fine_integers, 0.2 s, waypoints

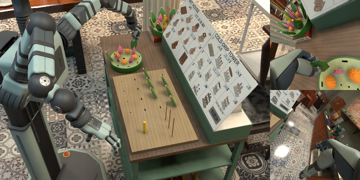R 443 -330 438, 0 0 -100, 100 0 0, 81, tips 13 -10 103, 18 89 104, 3 90 105, -11 90 102. L 284 715 104, -12 -36 -93, -30 -88 38, 6, tips 12 -29 105, 20 -47 106, 6 -49 105, -8 -34 53. Base. Camera 695 -876 1214, -18 71 -68, 97 24 -2
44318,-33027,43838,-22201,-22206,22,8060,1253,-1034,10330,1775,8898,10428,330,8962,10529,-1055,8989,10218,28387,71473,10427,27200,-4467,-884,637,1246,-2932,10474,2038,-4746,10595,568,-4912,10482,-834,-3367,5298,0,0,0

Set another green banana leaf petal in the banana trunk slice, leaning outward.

44315,-33064,43840,-22201,-22209,3,8060,1251,-1032,10330,1776,8896,10428,329,8961,10529,-1056,8988,10219,28387,71473,9827,27545,-3611,-914,0,1292,-3251,10404,2033,-4553,10557,555,-4732,10516,-836,-3366,5329,-12,27,1
